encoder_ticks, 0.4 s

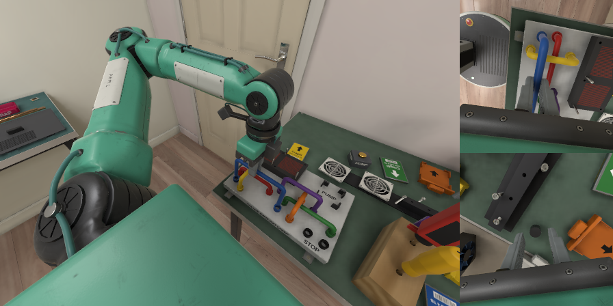R joints 94 37 -93 74 -85 90 -99, 709 -264 59, -2 2 -100, 70 71 0, 36. L joints 114 54 -97 139 109 -89 -6, 365 198 128, 0 1 -100, 100 2 0, 10. Torso joints 483. Base. Camera 115 55 475, 51 48 -71, 68 -73 0
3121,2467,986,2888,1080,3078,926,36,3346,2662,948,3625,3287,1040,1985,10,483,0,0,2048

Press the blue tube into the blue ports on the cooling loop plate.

3116,2472,981,2894,1063,3064,913,36,3330,2662,940,3632,3262,1050,1991,0,483,0,0,2048
